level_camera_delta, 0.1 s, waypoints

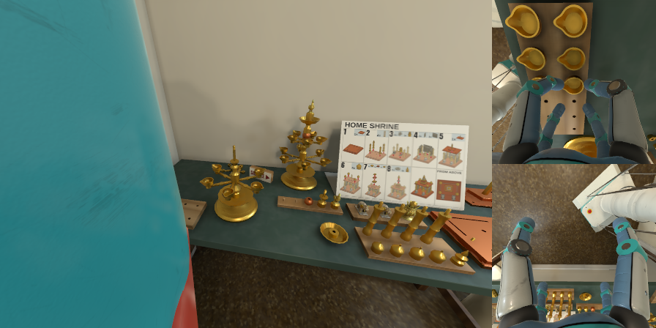R 248 170 -122, 0 100 0, -57 0 82, 126, tips 0 -73 123, 72 0 123, 0 72 123, -72 0 123. L -307 351 465, 0 100 0, -56 0 83, 42, tips 0 28 123, 28 0 123, 0 -28 123, -28 0 123. Base. Head 60 28. Camera 421, 0 47 88, 100 0 0

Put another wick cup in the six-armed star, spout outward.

R500500500500500500500 L501515500500502500501t500501501i500500500m500500501r499500500 B501500500 E498501
